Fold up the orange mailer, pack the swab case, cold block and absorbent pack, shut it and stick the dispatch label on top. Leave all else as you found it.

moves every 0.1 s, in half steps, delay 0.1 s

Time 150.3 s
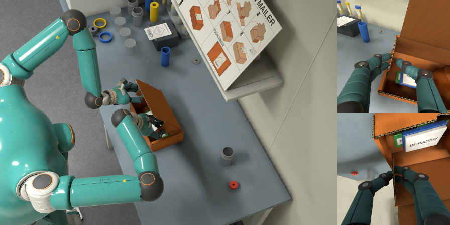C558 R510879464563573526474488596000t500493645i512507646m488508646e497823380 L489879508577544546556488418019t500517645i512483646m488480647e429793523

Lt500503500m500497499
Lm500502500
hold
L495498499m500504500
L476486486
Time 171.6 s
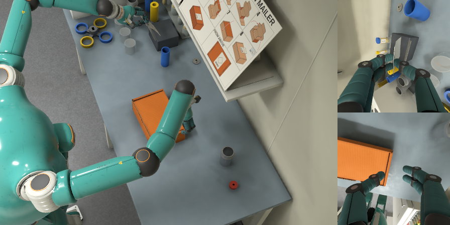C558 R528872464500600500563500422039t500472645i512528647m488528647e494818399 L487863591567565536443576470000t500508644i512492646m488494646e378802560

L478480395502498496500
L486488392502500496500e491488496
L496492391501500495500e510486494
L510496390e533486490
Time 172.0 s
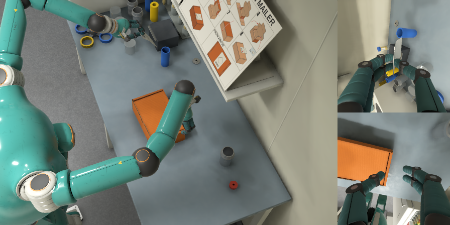C558 R528872464500600500563500422039t500472645i512528647m488528647e494818399 L484860571569562538445579471000t500508644i512492646m488494646e374801560

L517506390501498497500e551490489
L522506392502498496500e566488482
L521506390
L521506390502500499500
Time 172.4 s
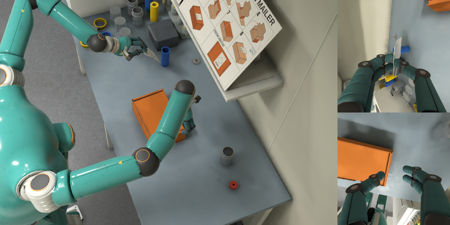C558 R528873464500600500563500422039t500472645i512528647m488528647e494818399 L489861545570559539448581471000t500508644i512492646m488494646e388797556

L524504391502500496500
L527510392502500496500
L531512394502498496500e595496444
L532512396e593498434
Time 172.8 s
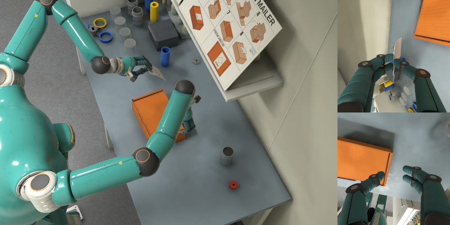C558 R528872464500600500563500422039t500472645i512528647m488528647e494818399 L495862521572556540451583472000t500507644i512492646m488494646e408796547

L536512395501500497500e590500424
L536514395502500496500e585500415
L537516397e580506411
L539512396502500496500
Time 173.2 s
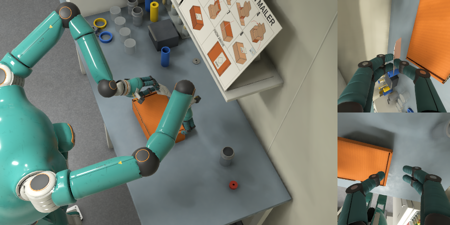C558 R528872464500600500563500422039t500472645i512528647m488528647e494818399 L502865502573555542452584473000t500507644i512492646m488494646e422796534

L534516404
L519508438501500497500
L506502478
hold
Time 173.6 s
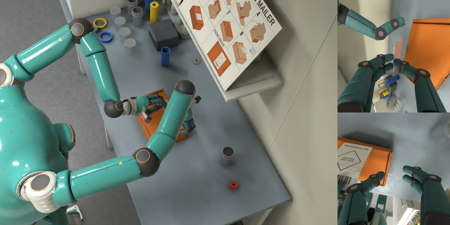C558 R528872464500600500563500422039t500472645i512528647m488528647e494818399 L508867485573553543454585474000t500507644i512492646m488494646e435800518

hold
L491514496
L483526491
L475530489
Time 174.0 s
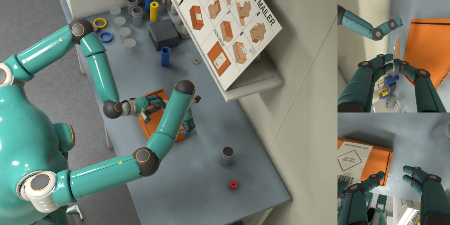C558 R528872464500600500563500422039t500472645i512528647m488528647e494818399 L507869484574553542454585474000t500507644i512492646m488494646e435801518

R497502506 L473528490
R487508533 L473530490
R474514562 L475530489
R467518578e475506572 L478532490
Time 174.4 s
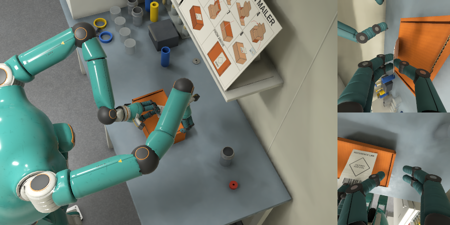C558 R525874471500600500563500422039t500472645i512528647m488528647e492819405 L501876482574553542454585474000t500507644i512492646m488494646e437804516

R468518579e470506576 L479534492
R471520573e468510572 L482536492
R474526562 L485536495
R485528541 L494520497
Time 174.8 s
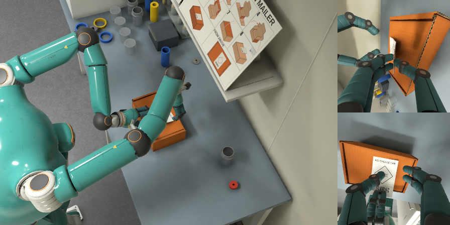C558 R519879486499600500563500422039t500472645i512528647m488528647e485821420 L497883480574553542454585474000t500507644i512492646m488494646e439809515

R493534520
R499524505
hold
L500500500
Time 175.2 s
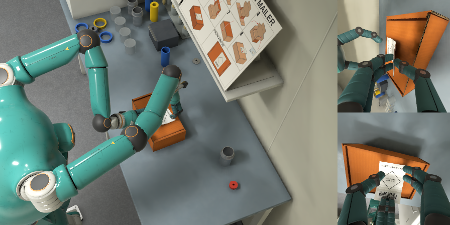C558 R518883489500600500563500422039t500472645i512528647m488528647e484824423 L497884480574553542454585474000t500507644i512492646m488494646e440810514

hold
hold
hold
R497510499 L503500501
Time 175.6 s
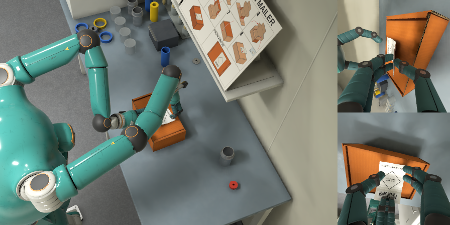C558 R518883489500600500563500422039t500472645i512528647m488528647e484824423 L497884480574553542454585474000t500507644i512492646m488494646e440810514

R497518499 L504500502
R498522501 L505500501
R497520502 L505500501
R497520502
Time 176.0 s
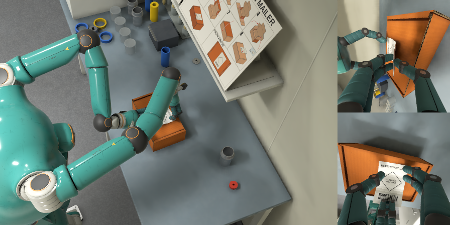C558 R517887489500600500563500422039t500472645i512528647m488528647e484826422 L498884481574553542454585474000t500507644i512492646m488494646e440810515

R500520500
R500522500
R500520500
R500520500 Lt500499501i500502499m500501499
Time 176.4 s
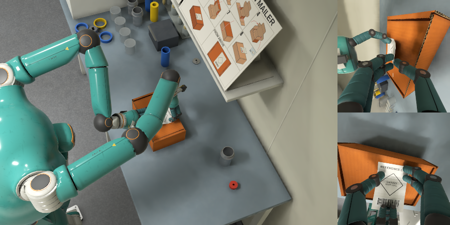C558 R517890489500600500563500422039t500472645i512527646m488527646e484828422 L498884481574553542454585474000t500508644i512493646m488493646e440810515

R500514500 Li500503499m500502499
R500494500t500499501 Lt500499502i500504499
R496472498 Lt500498501i500505499m500504499
R478466490 L506496503t500497500i500505499m500505498
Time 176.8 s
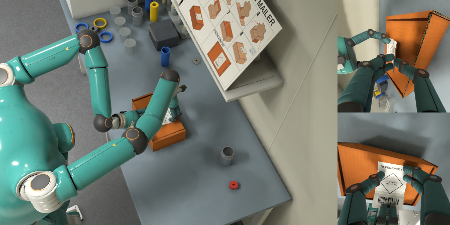C558 R517888489500600500563500422040t500471646i512528646m488528647e485827422 L498885481574553542454585474000t500508647i512494646m488493646e440810515

R458478480 L508496502t500496497i500505498
R464512482e517494467 L509500504
R483532491 L509502504
R497534499
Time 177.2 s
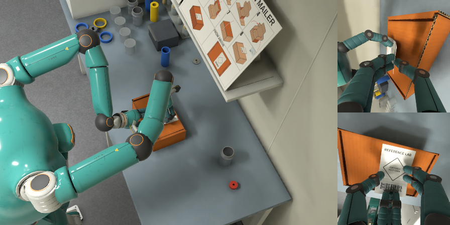C558 R511887486500600500563500422040t500471646i512528647m488528647e488825416 L499884481574553542454585474000t500509646i512495645m488494645e440810515

R500528500 L502500503
R500524500t500502499 Lt500495497i500497500m500499500
Lt500492496i500494501
Ri500501501m500499500 Lt500488493i500493501m500498501
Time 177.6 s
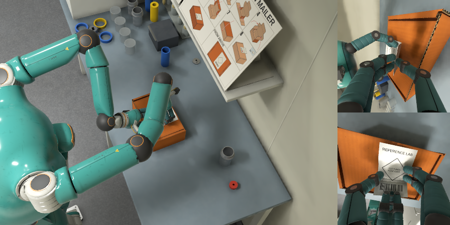C558 R510890486500600501563500422042t500469645i512528646m488528646e488826415 L500885482574553542454585474001t500512646i512494645m488494645e440810515

Rt500506499i500498500m500496499 L497496499t500484491i500498501
Rt500511498i500494500m500492499 Lt500482489i500502500m500501500
Rt500517495i500489498m500488497 Lt500481489m500503499
Rt500517495m500489497 Lt500487493
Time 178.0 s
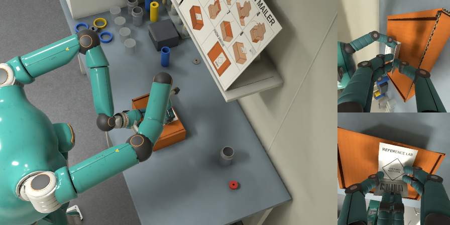C558 R510890486500600501563500422035t500474644i512528645m488523645e488826415 L500885482573553542454585474000t500507644i512492646m488491647e440810515

Rt500512497i500490499m500494499 Lt500497499i500499500m500502500
Rt500500501i500497500m500502501 Lt500504502i500499500m500500499
Rt500494503i500502502m500506503 Lt500505501i500498499m500498499
Rt500492503i500504502m500507503 Lt500505501i500496500m500496500
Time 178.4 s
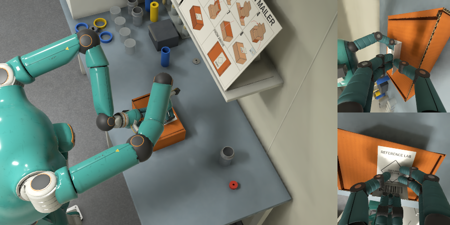C558 R511890486500600500563500422017t500484641i512520644m488517643e488827415 L500884482574553542454585474002t500509645i512490646m488491646e440810515

Rt500491503i500505502m500508502 Lt500505500i500495500m500495501
Rt500491503i500505502m500508502 Lt500510500i500492500m500491500
Lt500511500i500493500
Rt500492502i500505502m500506502 Lt500511500m500494500
